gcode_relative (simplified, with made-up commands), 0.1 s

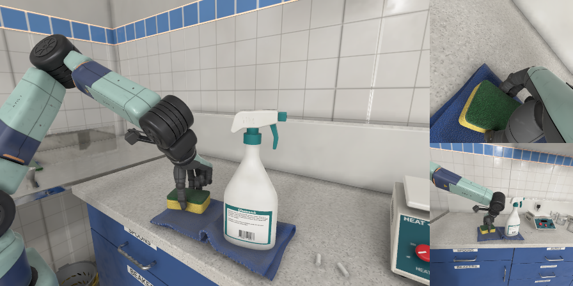R 268 356 941, 0 0 -100, -33 94 0, 49, tips 14 13 125, 24 77 126, 6 77 126, -10 41 64, -21 40 58. Camera 634 -13 1202, -59 77 -23, 80 61 -1

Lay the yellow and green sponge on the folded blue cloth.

G91 G1 X0.3 Y-0.4 Z-4.5 A0.0 B0.0 C0.0 S33.8
